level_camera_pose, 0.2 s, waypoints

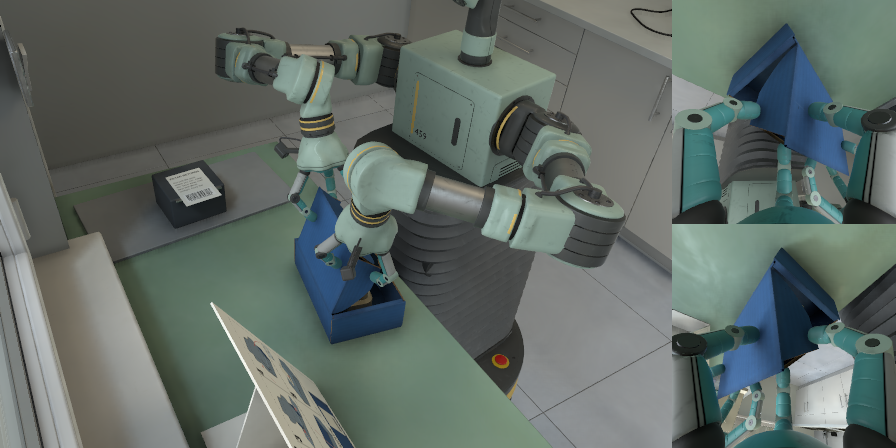R 18 692 887, 18 95 -26, 87 -3 49, 60, tips 0 -38 139, 32 19 139, -33 18 140. L 66 692 755, -3 95 32, -98 3 -19, 59, tips 0 38 139, 33 -19 139, -33 -19 139. Base. Camera 839, 2 63 78, 100 -4 0
R505673472518595474587497549060t500500500i500500500m500500500 L516673439497595532402503481059t500500500i500500500m500500500 B500500500

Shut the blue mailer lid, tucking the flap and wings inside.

R509677473503595469585514550057t500501501i498499501m501499500 L521677441482595525402486483058i499500500m500501500
